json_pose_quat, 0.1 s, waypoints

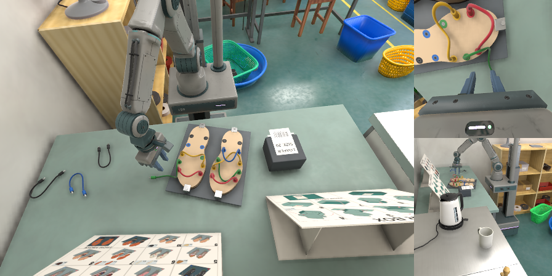R 527 -121 872, 5 12 -99, 92 -39 0, 33. Camera 884 64 1516, -57 -2 -82, 8 99 -8
{"arm": {"position": [0.527, -0.121, 0.872], "rotation": [0.035, -0.831, -0.552, -0.054], "gripper": 0.033}}

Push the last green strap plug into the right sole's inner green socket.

{"arm": {"position": [0.542, -0.138, 0.868], "rotation": [-0.062, -0.789, -0.605, 0.083], "gripper": 0.036}}
